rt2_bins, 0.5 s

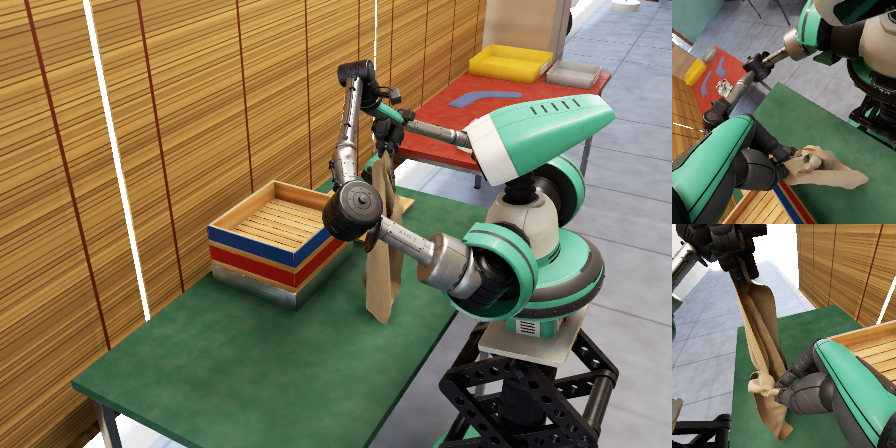R 390 -38 300, -59 35 -72, 50 86 1, 0, tips 12 40 125, 17 51 126, 7 45 63, -10 43 56, -22 42 51. L 379 15 440, 4 12 -99, 31 94 13, 0, tips 7 -45 123, 18 -47 124, 6 -45 63, -10 -43 56, -22 -42 51. Base. Camera -245 1289 1095, 44 -74 -51, -86 -51 -1

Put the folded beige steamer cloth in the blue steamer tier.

0 127 129 124 129 131 134 255 128 128 128 128 128 128 128 128 128 128 128 128 128 128 128 126 126 127 132 129 118 254 128 128 128 128 128 128 128 128 128 128 128 128 128 128 128 128 128 128
